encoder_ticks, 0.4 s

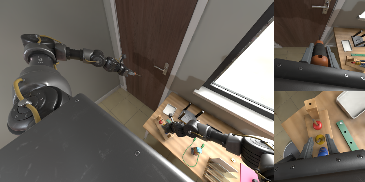R joints 61 11 -119 84 -25 -27 -91, 453 -2 81, 22 37 -90, 87 -49 1, 35. L joints 99 77 -123 116 -19 -19 -85, 553 415 383, 70 -25 -67, -34 -94 0, 32. Torso joints 941. Base. Camera 111 45 871, 50 36 -79, 59 -81 0
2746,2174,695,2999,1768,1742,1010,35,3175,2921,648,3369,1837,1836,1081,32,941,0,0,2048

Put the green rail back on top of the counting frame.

2816,2208,733,3122,1682,1712,1080,35,3175,2921,648,3369,1837,1836,1081,0,941,0,0,2048
